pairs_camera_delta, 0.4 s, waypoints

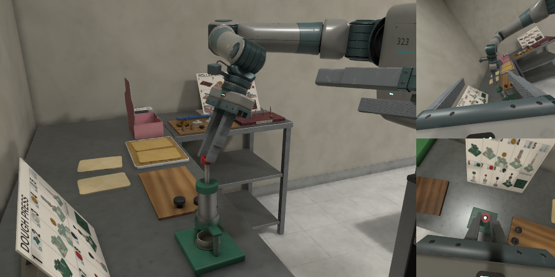R -2 42 821, -38 92 7, -51 -27 81, 26. L 222 -73 529, -61 -18 77, 74 23 64, 128. Base. Camera 583, -1 -95 -33

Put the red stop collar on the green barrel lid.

R: position x=+0 y=+48 z=+16 grip=-25 | L: position x=+0 y=+0 z=+0 | base forward=+0 left=+0 turn_left=+0.0
